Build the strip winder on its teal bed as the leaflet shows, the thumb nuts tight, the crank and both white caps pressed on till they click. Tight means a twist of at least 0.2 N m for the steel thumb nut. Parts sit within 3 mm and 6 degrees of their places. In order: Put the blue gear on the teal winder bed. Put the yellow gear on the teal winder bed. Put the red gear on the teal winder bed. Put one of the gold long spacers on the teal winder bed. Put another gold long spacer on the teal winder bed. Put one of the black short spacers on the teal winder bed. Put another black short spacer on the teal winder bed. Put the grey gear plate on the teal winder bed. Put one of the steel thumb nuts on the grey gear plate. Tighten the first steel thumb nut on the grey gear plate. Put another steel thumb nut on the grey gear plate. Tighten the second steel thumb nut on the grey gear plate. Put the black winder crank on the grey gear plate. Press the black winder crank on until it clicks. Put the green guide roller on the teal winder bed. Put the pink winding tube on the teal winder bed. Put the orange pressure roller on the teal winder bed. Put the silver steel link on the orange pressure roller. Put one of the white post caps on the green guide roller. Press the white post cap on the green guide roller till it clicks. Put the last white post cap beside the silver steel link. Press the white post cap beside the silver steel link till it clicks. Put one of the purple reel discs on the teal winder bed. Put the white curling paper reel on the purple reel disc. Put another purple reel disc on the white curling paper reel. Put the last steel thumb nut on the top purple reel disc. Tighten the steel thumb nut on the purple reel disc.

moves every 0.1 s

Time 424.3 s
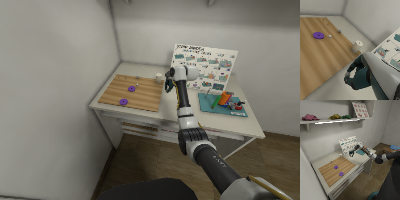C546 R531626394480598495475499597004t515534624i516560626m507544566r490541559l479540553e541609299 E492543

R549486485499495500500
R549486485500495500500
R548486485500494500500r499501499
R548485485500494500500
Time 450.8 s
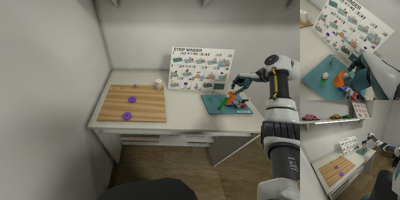C546 R625612379485599497482500598011t515529624i515565625m506543571r490541564l478540556e599583290 E492543

R497493498500500498500m500500502r500500502l501500502
Rm500500502
Rm500501502
Rt500504500i500495500l501499502
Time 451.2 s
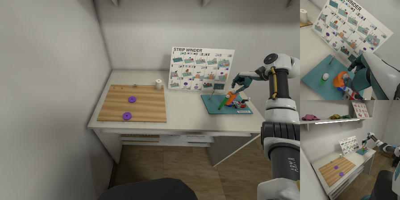C546 R624610379486599497482500598012t515528624i515566625m506543573r490541566l478540558e599583290 E492543

hold
Rt500504500i500495500
Rt500504500i501495500
Ri501495500
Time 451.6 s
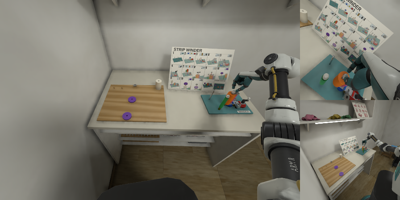C546 R624610379486599497482500598005t515533624i516560626m506544574r490540566l479539560e599583290 E492543

Rt500503500i501495500
R499498498t499504500i500495500
Ri500495500
Rt500504500i500495499
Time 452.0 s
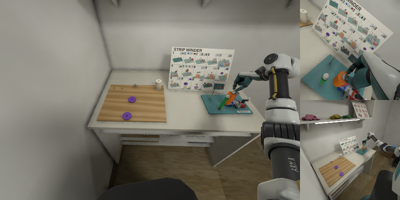C546 R624610379486599497482500598000t515537624i516554626m506544574r490540566l479539560e599583290 E492543

Rt500504500i500496499
Rt500504500
R499500498t500505500i500499500
R499502498t501503499i501496499
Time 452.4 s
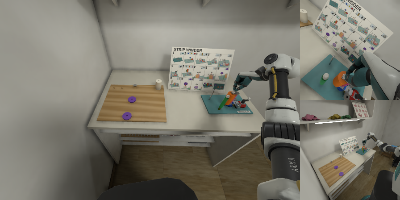C546 R624610379486599497482500598000t515539625i516552626m506544574r490540566l479539560e599584290 E492543

R499503498t501505498i501494498m500500497r500500497l500500498
R498504499l500500497
R498504499t501506498i501493498m500500497r500500497
R499505498m500500497r500500497l501500497
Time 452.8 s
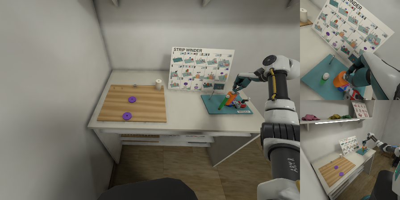C546 R624612380486599498482500598000t515540624i517551625m506544571r490540563l479539557e600584290 E492543

R499507498m500500497r500500497
R499507498m500500497l500501498
R499507498m500500497r500501498
Rl500501499
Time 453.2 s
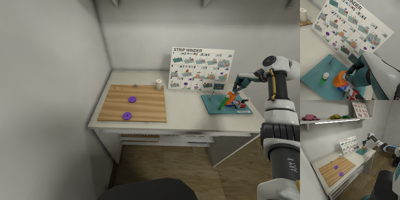C546 R625612380486599498482499598000t515540624i517550625m507544567r490541560l478540554e600584290 E492543

hold
Rr500501499
R498503498
R498499498
R498495498
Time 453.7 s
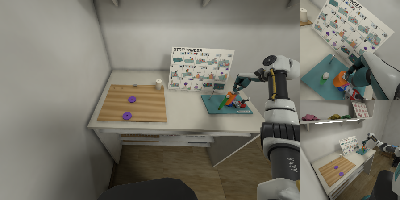C546 R625612379486599497482500598000t515540624i517550625m507544566r490542559l478540554e599584290 E492543

R498492498
hold
hold
R499497498
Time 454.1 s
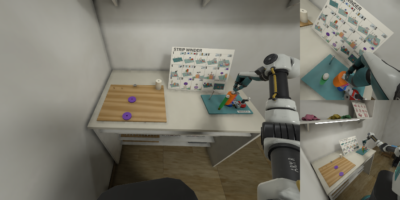C546 R624611379486599497482500598000t515540624i517550625m507544566r490542559l478540554e599584290 E492543

hold
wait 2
Rt500502499i500499499m500500502r500500501l500500501
Rt500494500i499508501m500500505r500500503l500500503
Rt500489500i498515500m500500506r500500504
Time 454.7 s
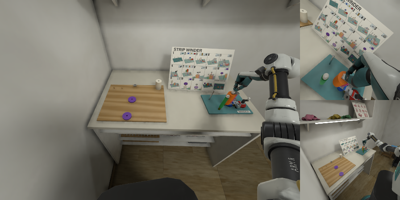C546 R624611379486599497482500598000t515538624i517550625m507544568r490542560l478540555e599583290 E492543

Rt500490500i498518501m500500506l500500503
Ri499511499r500500502
Rr500500502
Rl500500501
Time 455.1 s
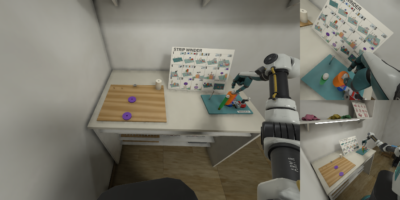C546 R624611379486599497482500598012t515528624i515566626m507544574r490542564l478540558e599583290 E492543

Rr500499501
R500501498500500504500r500499501l501499501
R500505498499500507500
R500509499r500499501
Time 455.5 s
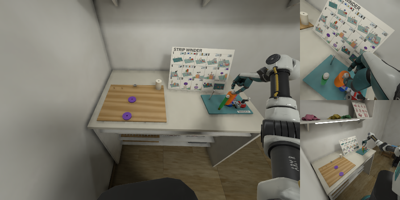C546 R625613379480598496482500598013t515527624i515566626m507544574r490541565l479539559e599582291 E492543

R498510499500500502500
R498506498l500500501
hold
hold
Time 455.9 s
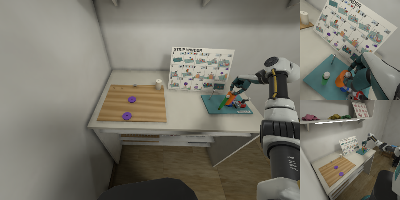C546 R624615379479598496482500598013t515527624i515566626m507544574r490540566l479539560e599583291 E492543

hold
Rt500506500i500495500
hold
Ri500494500
Rt500505500i501494500
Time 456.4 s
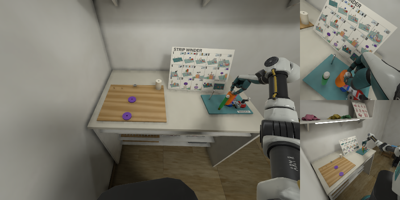C546 R625615379479598496482500598006t515532625i515561626m507544574r490540566l479539560e599583291 E492543

Rt500500499i500496500
Rt501506498i501494498m500500499r500500499l500500499
Rt501511496i502489496m500500497r500500497l500500497
Rt502516495i503486494l501500497
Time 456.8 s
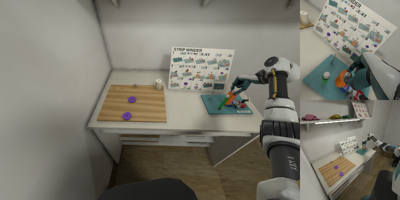C546 R624615379479598496482500598004t515533624i516559626m507544573r490540564l478539558e599583291 E492543

Ri502487495m500500497r500500497
R499496498i502487495m500500497r500500497l501501498
R499494498m500500497l501500498
R499493498m500500497r500500497l500500498
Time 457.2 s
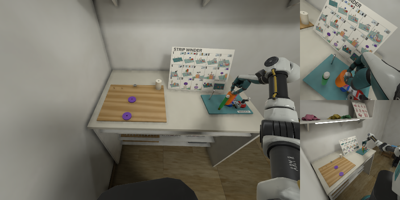C546 R624615379479598496482500598003t515533624i516559625m507544569r490540561l479540555e599583291 E492543

R499493498m500500497r500500497l500500498
hold
Rm500500497r500501497l500501498
hold
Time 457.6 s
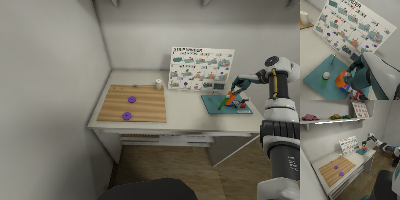C546 R624615379479598496482500598004t515533624i516559625m507544566r490540558l479541553e599583291 E492543

Rm500500497l500501498
Rt501511497i501490497
Rt500504499i500497499m500500501l500500501
Rt500499500i500501500r500500501
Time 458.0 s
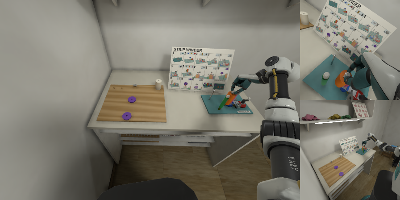C546 R624614379479598497482500598005t515532624i516559626m507544565r490541557l478541552e599583291 E492543

Rt500497500i500503500
Rt500495500i500505500
Rt500484500i499517500m500500502r500500502l500500502
Rt500476500i499526500m500501504
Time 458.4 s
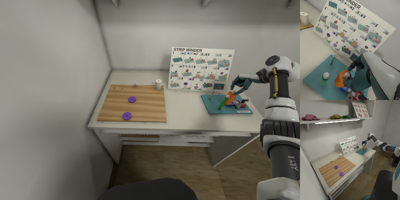C546 R625614379479598496482500598021t515522625i515571626m507544567r491540559l478541554e599582291 E492543

Rm500500504r499501504l501498503
Rm499500506r500500504l501498503
Rm499499505l500499504
Rr500500502l500500502
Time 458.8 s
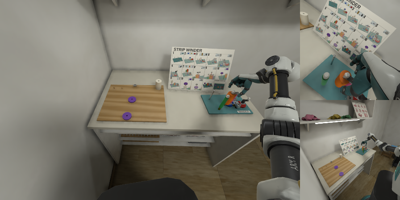C546 R625614379479598496482500598045t515506624i515588625m506544573r490541563l478539558e599582291 E492543

Rr500500502l500500502
hold
Rr500500502
R498495498
R496481498500499500500
R490469499500498499500
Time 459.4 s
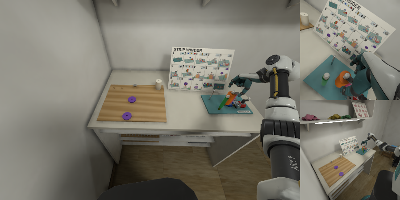C546 R624612379479598496481500598045t515506624i515588625m506544574r490541566l479539559e599582292 E492543

R473476501501496498500
R455494504501494498500
R446507505500492498500
R445509505500492498500
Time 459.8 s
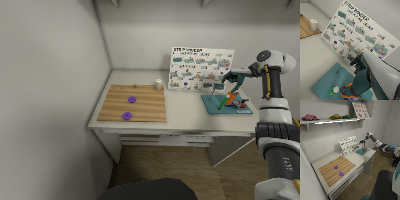C546 R609608381483598495473500596045t515506624i515588625m506544574r490541566l479539559e596587291 E492543

R445510505501492498500
R445511505501492498500
R446511505501492498500
R446510505501492498500
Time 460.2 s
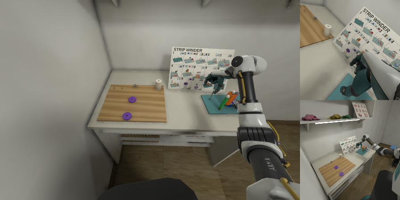C546 R587613384487599495462500593045t515506624i515588625m506544574r490541566l479539559e587596293 E492543

R445510505501492498500
R445510506501492498500
R445511506501492498500
R445511505502492498500
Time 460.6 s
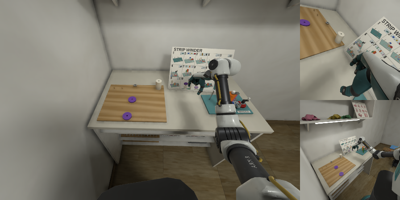C546 R564618387490599495452500588045t515506624i515588625m506544574r490541566l479539559e571603298 E492543

R445510505502492498500
R444510505502492498500
R445510505502492497500
R446511505502492497500
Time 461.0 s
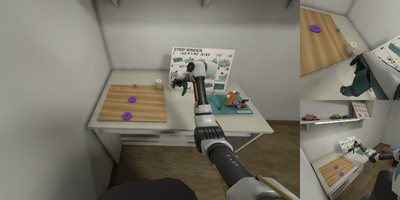C546 R545623389493600496443499582045t515506624i515588625m506544574r490541566l479539559e553607300 E492543

R445510506502491498500
R446510505502492498500
R445510505502492498500
R445511505502492498500
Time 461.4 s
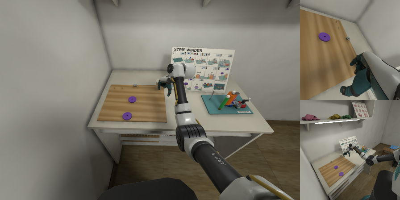C546 R523628392497600498434499575045t515506624i515588625m506544574r490541566l479539559e536605302 E492543

R445511505502492498500
R449509504502493498500
R468505502502495499500
hold
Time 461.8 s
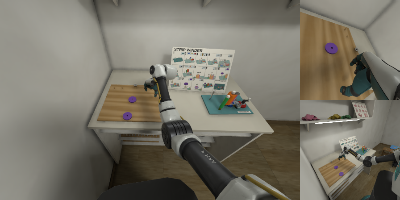C546 R501633394500600500426500567045t515506624i515588625m506544574r490541566l479539559e524601303 E492543

hold
hold
hold
hold
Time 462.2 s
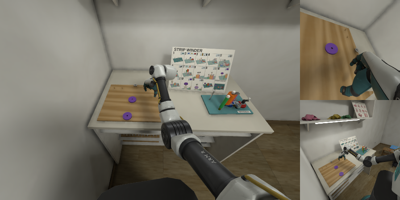C546 R501633394499600501425499567045t515506624i515588625m506544574r490541566l479539559e524601303 E492543

R499498500
hold
hold
hold
B500500505
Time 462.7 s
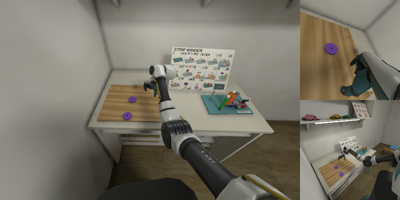C546 R501633395499600501425499567045t515506624i515588625m506544574r490541566l479539559e524601303 E492543

B500501519
R499499499 B499503536
B499504548
B499503551
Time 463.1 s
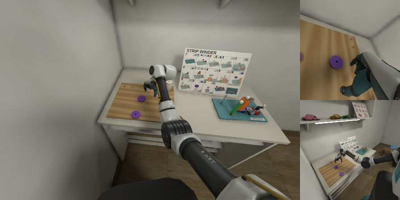C546 R500633395499600501425499567045t515506624i515588625m506544574r490541566l479539559e526601302 E492543

B499502543
B499502525
hold
hold
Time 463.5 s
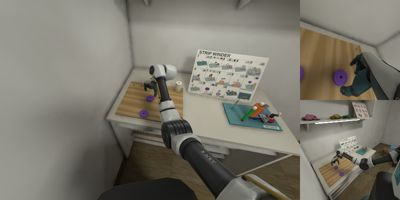C546 R501633395500600501425499567045t515506624i515588625m506544574r490541566l479539559e524601303 E492543

hold
hold
hold
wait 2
R499501499
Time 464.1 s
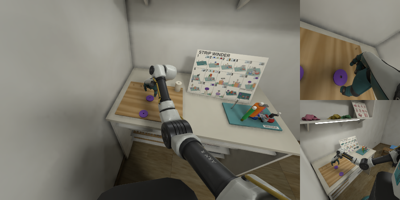C546 R501633395499600501425499567045t515506624i515588625m506544574r490541566l479539559e524601303 E492543

R499516498
R498530498
R498529498
R499516499
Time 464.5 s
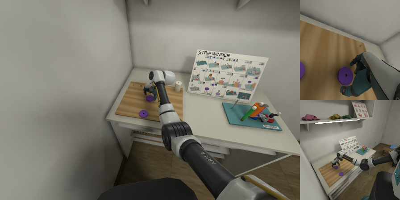C546 R500642394499600500425499567045t515506624i515588625m506544574r490541566l479539559e524603302 E492543

hold
R500500498
hold
hold
Rt500504500i500495500
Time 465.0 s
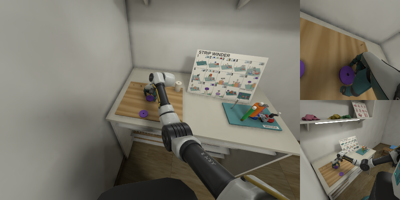C546 R500644394499600501425499567045t515506624i515588625m506544574r490541566l479539559e524603301 E492543

R499499499
Rt500504500
Rt500505500i500495500
R499499499500500500500i500495500
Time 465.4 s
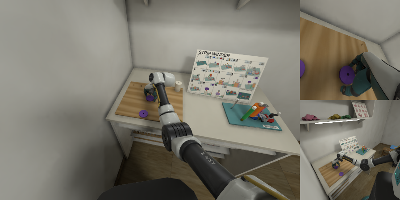C546 R500644395500600500425499567041t515507624i515583625m506544574r490541566l479539559e524603302 E492543

Rt500499500
Rt500498500i500495500
hold
Ri500495500
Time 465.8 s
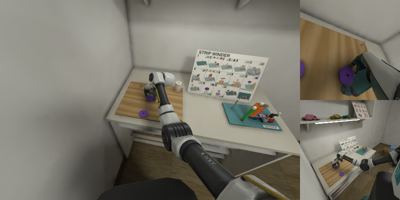C546 R500644394499600500425499567039t515508624i514580626m506544574r490541566l479539559e525603301 E492543

Ri500495500
Ri501495500
Ri501494500
hold
Ri500494500
Ri500494500
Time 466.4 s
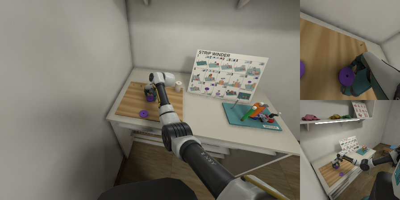C546 R500644395499600501425499567038t515507624i515577626m506543574r490541566l479539559e525603301 E492543

Ri500493499
Ri500493499
Rt500501500i500497499
Rt500507500i501494499r500500499
Rt500510500i501491499m500500497r500500497l501500497
hold
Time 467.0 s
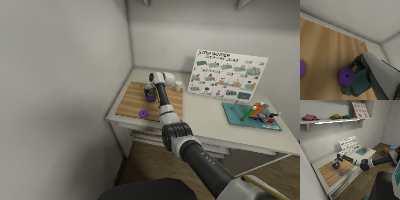C546 R500644394499600500425499567036t515508624i515575625m506544572r490541564l479539558e525603301 E492543

Rt500508500m500500497r500500497
Rm500500497r500500497l500500498
Rt501507500m500500497l500500498
Rm500500497r500500497l500500498
R499497499m501500497l500501498
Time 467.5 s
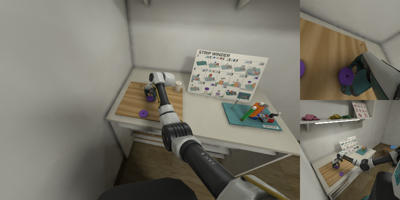C546 R500644395499600500425499567036t515508624i515575625m506544568r491540560l479539555e525603301 E492543

R499493499
R502488498m500501498r499501498l500501498
R507482497
R518481492500499500500
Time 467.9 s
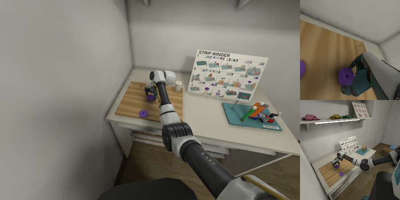C546 R502640394500600500425499567037t515508625i515574625m506544565r490541558l478540553e525603301 E492543

R533482487500498500500
R545484483500498500500
R548484482500498500500
R548483482500498500500
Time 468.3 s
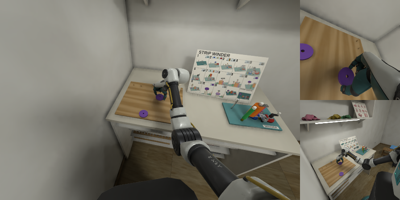C546 R518634388500600501424499565037t515508625i515574625m506545565r490541558l478540552e536609299 E492543

R548483482499498500500
R548484482499498500500
R548483482500497500500
R548483482500497500500
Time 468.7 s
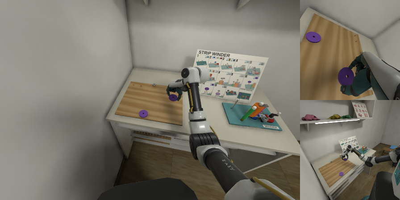C546 R539628381500600501422499562037t515508625i515574625m506545565r490541558l478540552e554612295 E492543

R547483482499498500500
R548484482499498500500
R548483482500498500500
R548483482500498500500
